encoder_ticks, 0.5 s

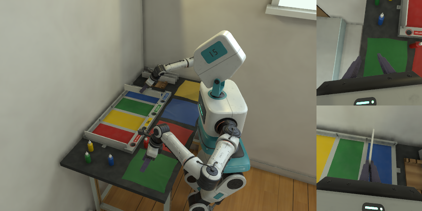R joints 61 90 -63 113 61 -66 55, 487 -513 902, 52 -25 -82, -43 -90 1, 5. L joints 100 62 -88 119 -95 84 -134, 474 254 959, 34 -6 -94, -18 -98 -1, 64. Torso joints 304. Base. Camera 454 1217 2058, -4 -80 -60, -100 5 1
2740,3069,1328,3338,2737,1295,2677,5,3190,2758,1052,3397,969,3007,528,64,304,0,0,2048

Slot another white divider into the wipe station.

2816,2871,1293,3337,2650,1141,2798,0,3190,2759,1053,3397,970,3007,527,64,304,0,0,2048
